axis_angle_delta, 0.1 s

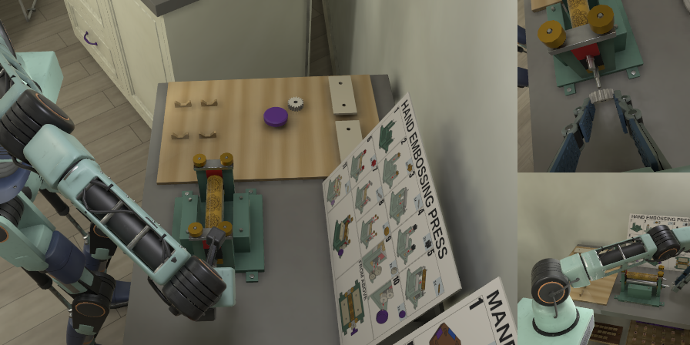R 468 -394 68, 0 50 -86, 100 0 0, 33. Base. Camera 575 -966 1046, -1 65 -76, 100 -2 -3

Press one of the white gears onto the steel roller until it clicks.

position: 0.0 0.1 0.0; rotation: -1.00 0.00 -0.04 0.3; gripper: 2.3
base: 0.0 0.0 0.0
